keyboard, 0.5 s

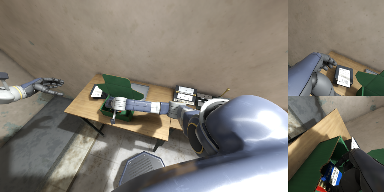R -213 621 369, 10 91 39, -96 -1 27, 28, tips 16 16 124, 16 74 126, 6 44 63, -10 42 56, -22 42 51. L -458 394 355, 68 67 32, 43 0 -90, 85, tips 15 3 124, 21 -96 126, 4 -97 125, -12 -98 122, -28 -98 106. Base. Camera 686, 0 80 60, 100 0 0

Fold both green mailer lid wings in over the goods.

R> d37 r69 s24 k6 e7 j3 z5 thumb 0 -3 0 index 0 7 0 middle 0 -2 6 ring 0 -1 4 little 0 -2 3 L> f4 x41 thumb 0 -19 0 index 0 18 0 middle 0 19 0 ring 0 19 0 little 1 15 2
